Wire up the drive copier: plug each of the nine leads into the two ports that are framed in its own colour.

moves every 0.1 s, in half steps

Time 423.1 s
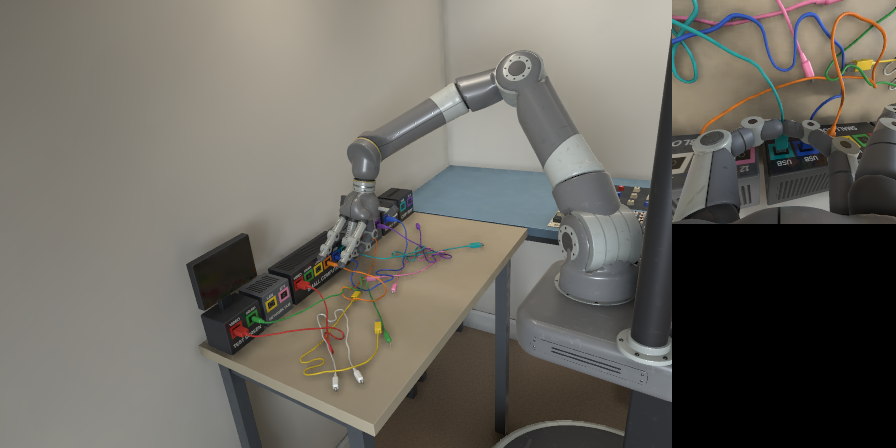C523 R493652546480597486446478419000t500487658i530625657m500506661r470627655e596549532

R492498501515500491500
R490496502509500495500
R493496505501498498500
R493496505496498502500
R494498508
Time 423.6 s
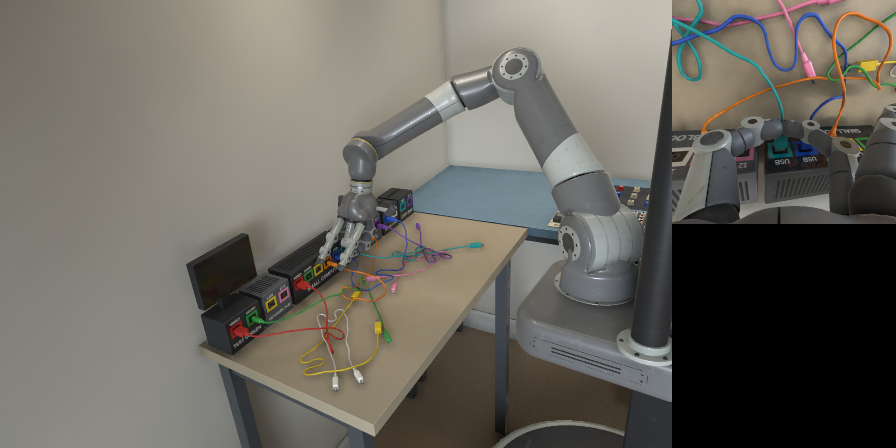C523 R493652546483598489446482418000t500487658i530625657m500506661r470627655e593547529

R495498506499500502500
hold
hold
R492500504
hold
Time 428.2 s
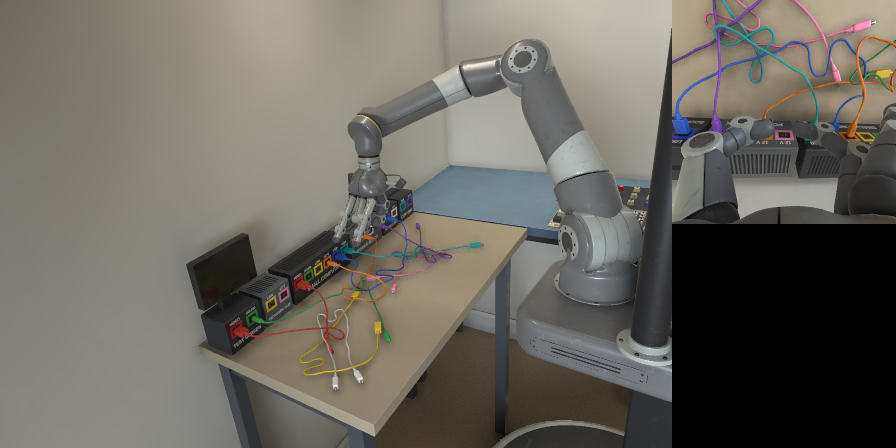C523 R507640560495600495444493417023t500476658i530625657m500522660r470625657e597543526

R582500584510502475500
R583500588510502475500
R583498588510502475500
R585500589511504473500
R586498587511504473500e492514514
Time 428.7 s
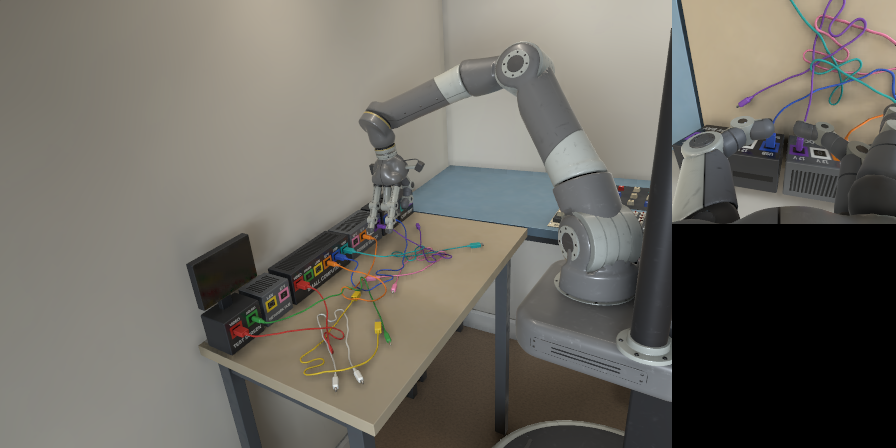C523 R531640584518598504443513419023t500476658i530625657m500522660r470625657e596544526

R585498586511504473500e491518518
R587500590511506473500e485520519
R583500588511506473500e484524520
R577500580510506475500
R567500570509506479500
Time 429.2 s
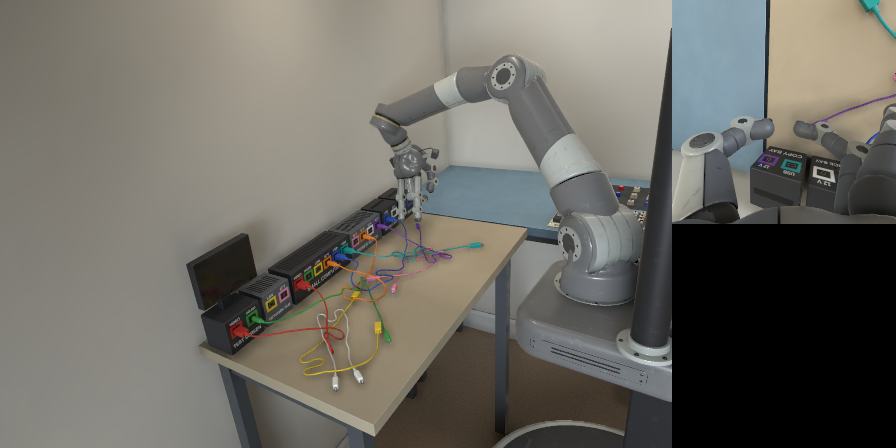C523 R554640608540591510444533424023t500476658i530625657m500522660r470625657e593550532

R552500557508504483500
R537504540506502487500
R521514522
R510526510503500497500
R505528504
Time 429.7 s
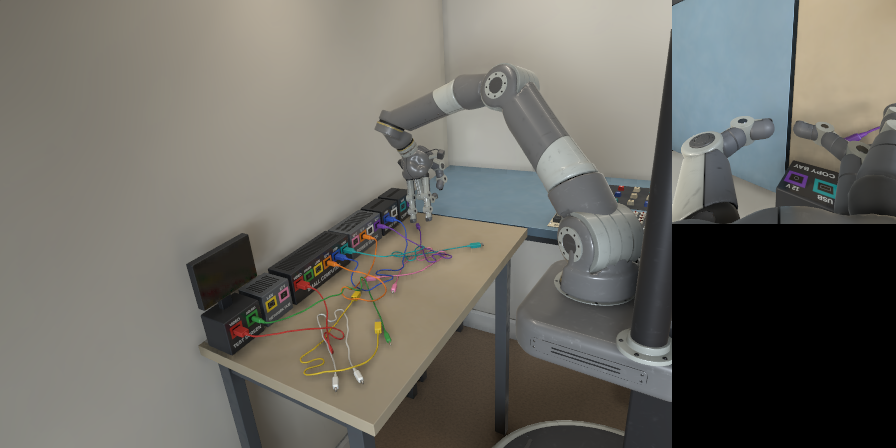C523 R562643616548587512446540426023t500476658i530625657m500522660r470625657e591554535

R500528500
R498526499
R500522500
R500514500
hold
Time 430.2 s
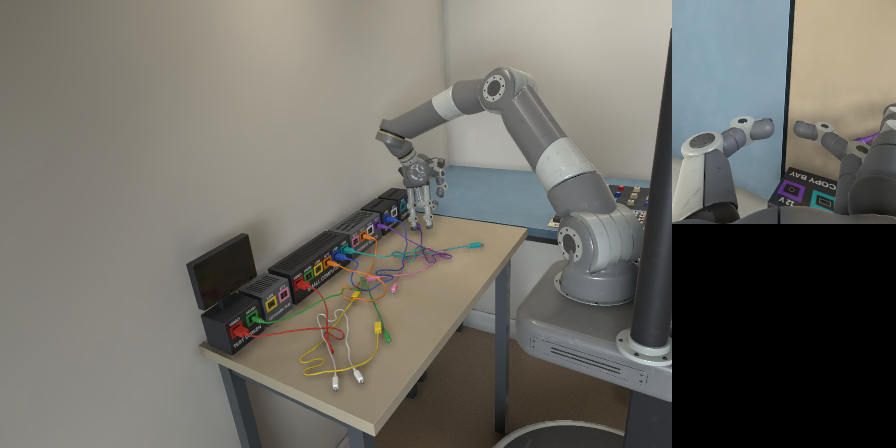C523 R562649616548587513446540426023t500476658i530625657m500522660r470625657e590556537

R508500499
R518498499
R527498499e521492499
R532500498e527490499
R535500498
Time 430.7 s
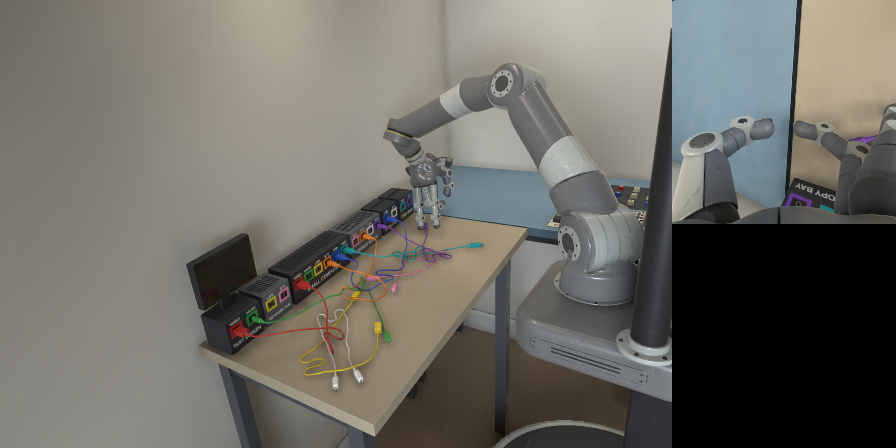C523 R569649616548587513446540426023t500476658i530625657m500522660r470625657e595554537

R534498499
R532500495
R533500491
R533500491
R533498491
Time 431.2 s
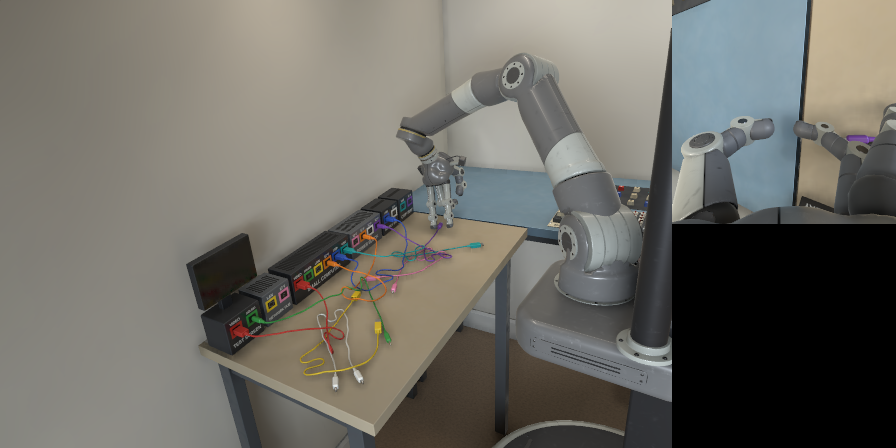C523 R578649614547587513446540426023t500476658i530625657m500522660r470625657e600550534

R532500489
R531500487
R529500483
R528500481
R524498483
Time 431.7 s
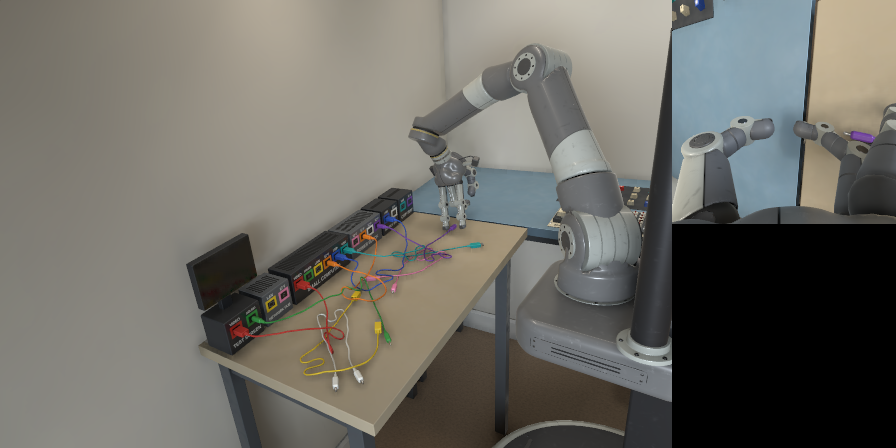C523 R586649610548587513446540426023t500476658i530625657m500522660r470625657e605545530

R521498486e518492491
R509492495
R497486503
R492476504
R495468503
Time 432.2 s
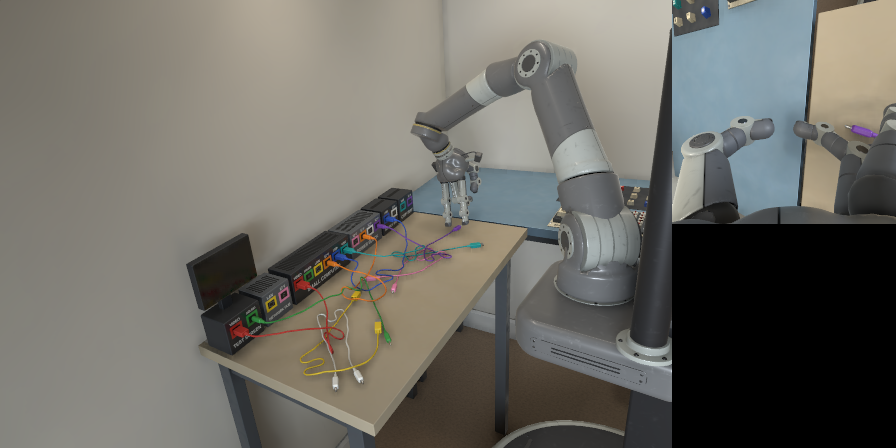C523 R587645609548587513446540426023t500476658i530625657m500522660r470625657e607544528

R499462502
R500462500
R500468500
R500478500
R500490500
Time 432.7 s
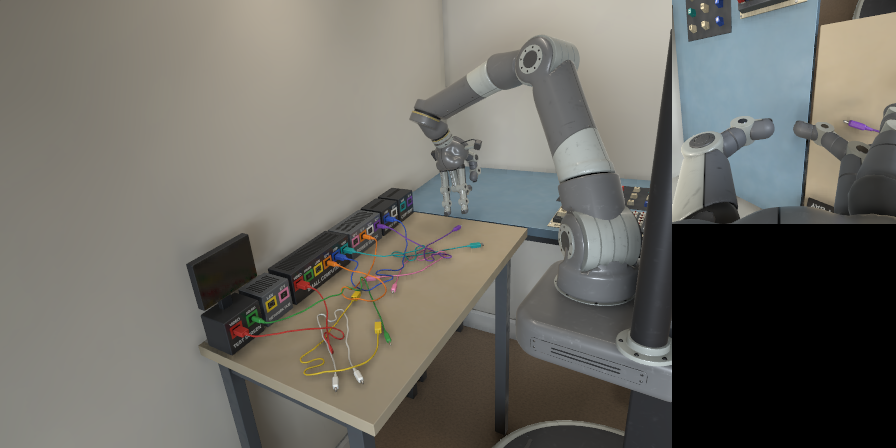C523 R587636609547587513446540426023t500476658i530625657m500522660r470625657e607541524

hold
R500500500
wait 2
R496502492499512502500
R494504482499526504500
R493508471498540509500
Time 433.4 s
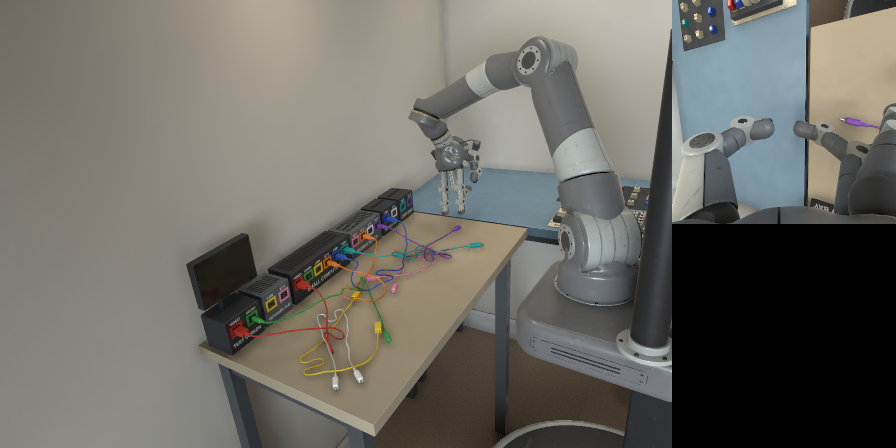C523 R586637607547588508438539432023t500476658i530625657m500522660r470625657e606542525

R490510461498554512500e508510512
R489512453500568516500
R487514446502578517500
R485514442505582517500
R484514441508582519500
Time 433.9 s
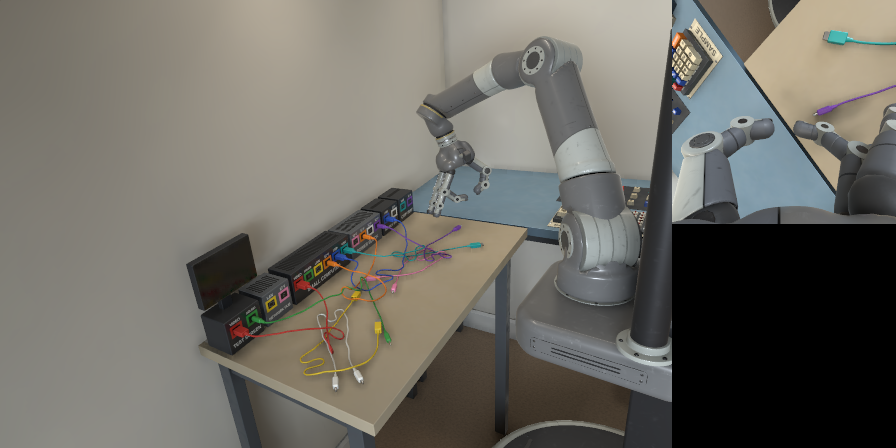C523 R582641593530594483405528487023t500476658i530625656m500522660r470625657e610541525

R485514442512582517500
R486514440512584514500e530464450
R484514441514586511500e523460439
R485514442518586509500
R485514439518584507500
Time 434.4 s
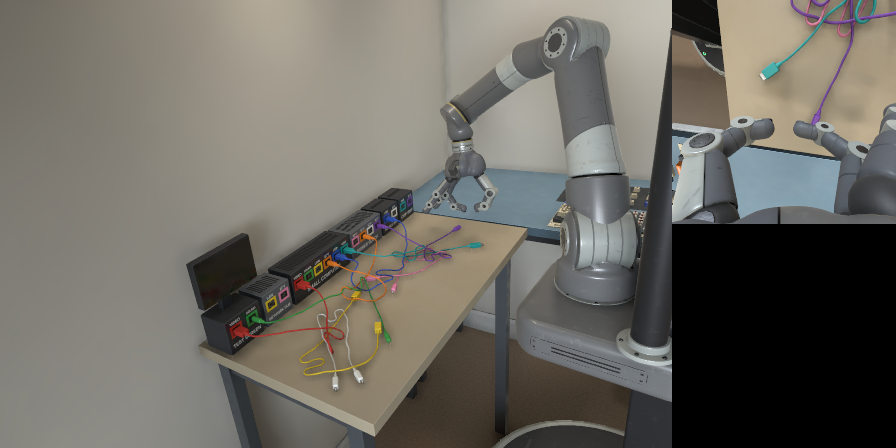C523 R577645577503599484425513564023t500476658i530625656m500522660r470625657e615531510

R485514439517584504500
R486514445518582499500
R487514449517576495500
R488518457514562496500
R491524467510548498500
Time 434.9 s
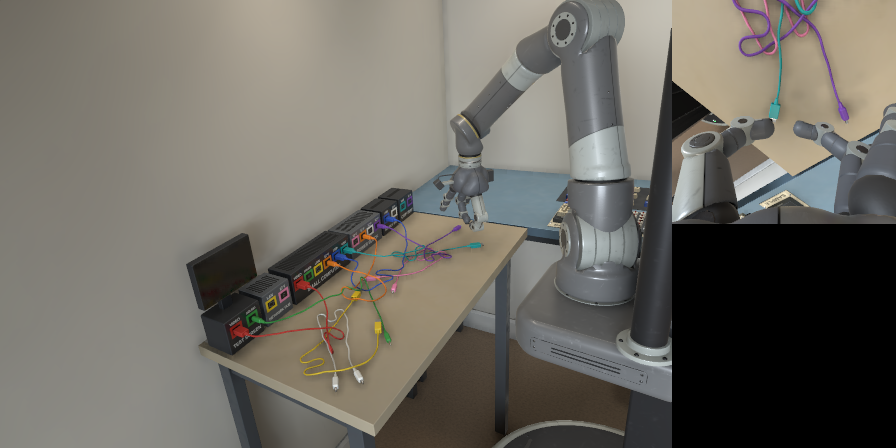C523 R573650562499600501488499599023t500476658i530625656m500522660r470625657e609523489

R496528479504530498500
R499530492501512498500
R498520499
R498506499500500500500
hold
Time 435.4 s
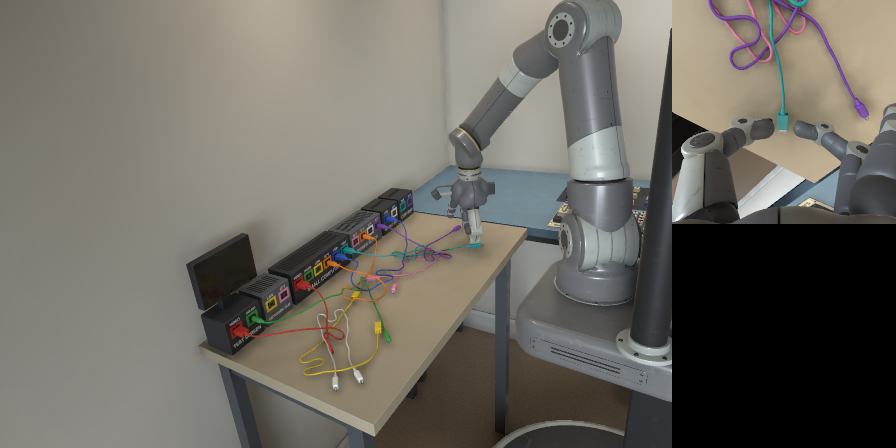C523 R573655559500600503502497600023t500476658i530625656m500522660r470625657e608523490

hold
hold
R494510501500496500500
R487522500500494500500
R487530500500494500500
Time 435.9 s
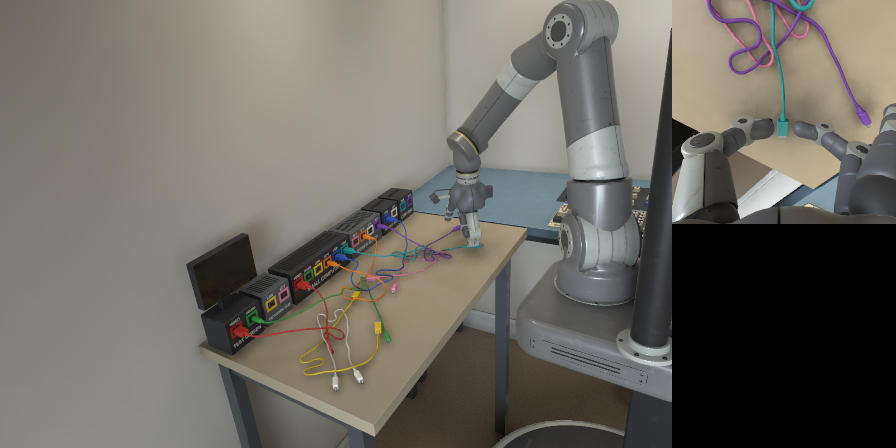C523 R571658559500600503499497600023t500476658i530625656m500522660r470625657e608524492

R493530499500494500500
R496524499
R498520499
R500510500
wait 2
Rt500502501m500496501
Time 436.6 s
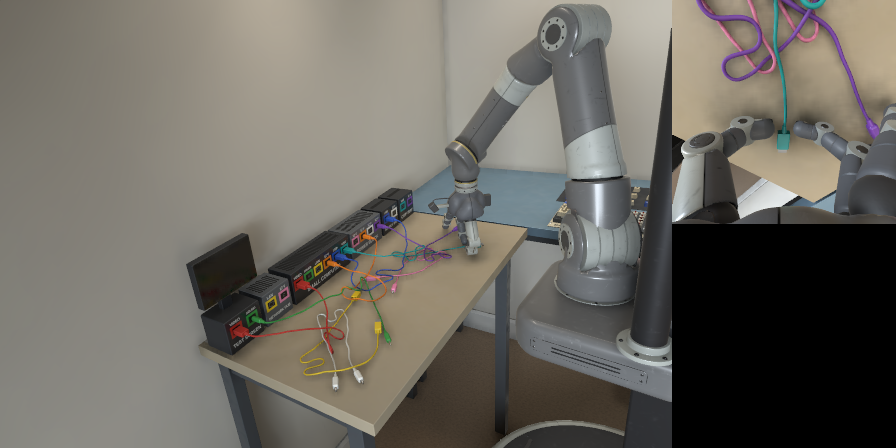C523 R570663559500600503497497600023t500476657i530625656m500522660r470625657e608525497

Rm500495500
Rt500503500m500495500
Rt500504500m500495500
Rm500495500
Rt500503500m500495500
